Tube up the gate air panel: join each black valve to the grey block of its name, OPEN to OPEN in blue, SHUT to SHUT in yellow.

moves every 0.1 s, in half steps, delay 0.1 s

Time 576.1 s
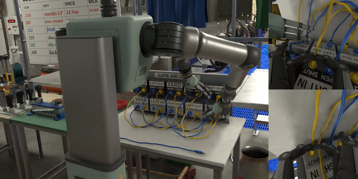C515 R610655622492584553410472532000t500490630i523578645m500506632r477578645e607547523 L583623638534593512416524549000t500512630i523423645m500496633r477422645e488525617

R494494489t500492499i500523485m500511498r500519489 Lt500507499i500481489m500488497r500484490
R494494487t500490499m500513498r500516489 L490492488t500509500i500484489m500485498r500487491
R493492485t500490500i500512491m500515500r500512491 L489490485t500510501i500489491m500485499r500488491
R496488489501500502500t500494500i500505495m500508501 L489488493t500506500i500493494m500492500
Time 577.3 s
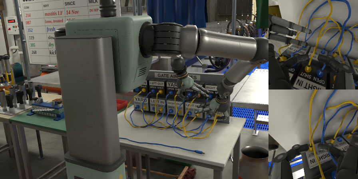C515 R601642604498585552415472544022t500479629i523602629m500519630r477603629e613537502 L570623623531594517411523539022t500521629i523398629m500481630r477398630e481522624

R457460444496520501500 L453534444501478504500i500501501e510516493
R458454459500516500500i500501499r500502498 L456536453502482506500e515522487
R461454470500512500500r500507494 L461540464503484510500e523526480
R467456483502506499500r500511491 L469540476505488515500i500509510
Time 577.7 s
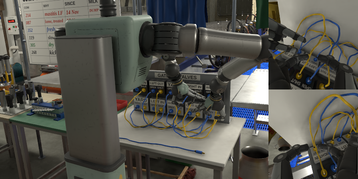C515 R594637591506588547422475558022t500479629i523601630m500519630r477592638e613535495 L561627611533593518407528525022t500521629i523387618m500481630r477399630e478524627

R478460497504502501500r500514488 L481538492i500511512
Ri500502498r500517485 L488536502510496524500i500513514
Rr500519482 L491534505i500515516
Rr500518484 Li500517517
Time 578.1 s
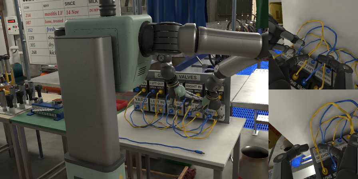C515 R592635588508589545424476561022t500479629i523601631m500519630r477592638e613534494 L559627608535592518407531521022t500521629i523386617m500481630r477399630e476525628

Rr500519481 Li500518518
R496464514r500516485 L490520495i500520519
R497450516r500516484e500472494 L488504495i500522519e547484462
R497434518r500516483e501454496 L488486495i500523520e545466463
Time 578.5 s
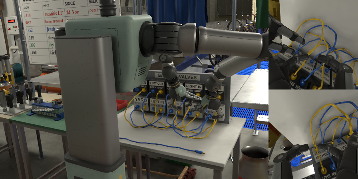C515 R591634587508589545423477560022t500479629i523601631m500519630r477596635e613532494 L560627609533593519406529519022t500521629i523388619m500481630r477399630e478524627

R497420518r500519479e500444494 L488474495i500525521e543458463
R497416516r500516482e501444489 L488470495i500527522e542458466
R497422516r500516482e501448491 L488476495i500528523e542460466
R497430516r500517481e500452494 L490486495i500530523e543466465
